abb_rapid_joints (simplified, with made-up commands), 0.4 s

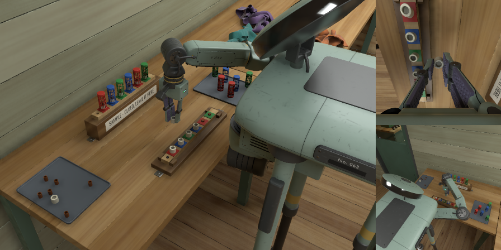R joints 84 103 -66 128 -65 100 -40, 552 -94 98, 1 1 -100, 100 0 1, 18. Torso joints 553. Base. Camera -26 730 882, 41 -65 -63, -84 -54 1
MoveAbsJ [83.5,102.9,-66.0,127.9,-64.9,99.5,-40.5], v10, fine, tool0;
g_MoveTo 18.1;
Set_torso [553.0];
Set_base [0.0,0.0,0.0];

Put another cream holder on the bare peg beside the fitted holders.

MoveAbsJ [100.4,103.9,-65.9,130.1,-63.6,98.5,-55.2], v300, fine, tool0;
g_MoveTo 12.5;
